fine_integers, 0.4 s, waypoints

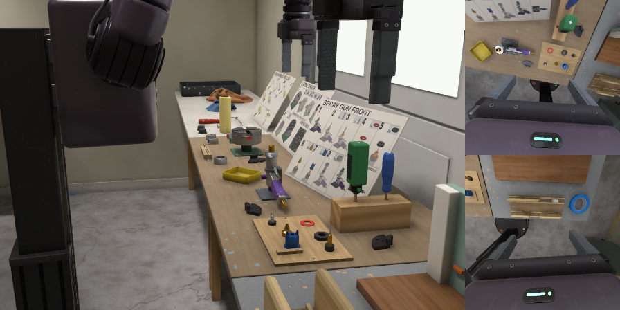R 304 -533 440, 0 0 -100, 0 -100 0, 110. L 504 90 405, 0 0 -100, 0 -100 0, 110. Base. Camera 22 -1026 505, 26 93 -26, 96 -28 -1
30380,-53263,44035,-31376,6,35,11000,50449,8978,40523,-31386,1,29,11000,0,0,0

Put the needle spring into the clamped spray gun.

30385,-53136,44080,-31396,3,18,11000,50446,9095,40508,-31407,3,13,11000,121,-6053,118
